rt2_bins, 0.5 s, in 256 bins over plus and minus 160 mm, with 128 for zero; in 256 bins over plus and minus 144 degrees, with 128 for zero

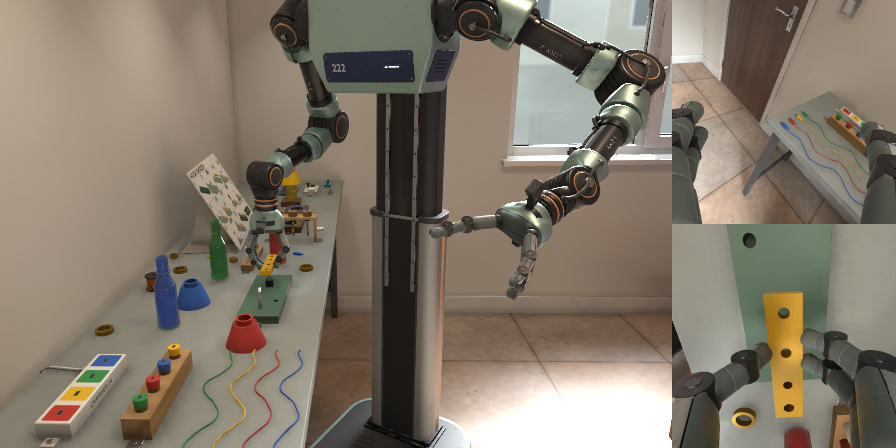R 204 -251 86, 0 -1 -100, 50 -86 1, 22, tips 0 -18 145, 12 21 146, -12 21 146. L 467 383 300, 88 -37 -29, -28 -91 32, 126, tips 0 75 145, 12 -74 147, -12 -74 147. Base. Camera 1205 618 577, -80 -53 -28, -54 84 -2

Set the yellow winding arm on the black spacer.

0 127 127 122 128 128 128 240 128 128 128 128 128 128 128 128 128 128 128 128 128 128 128 0 128 128 128 128 128 128 128 128 128 128 128 128
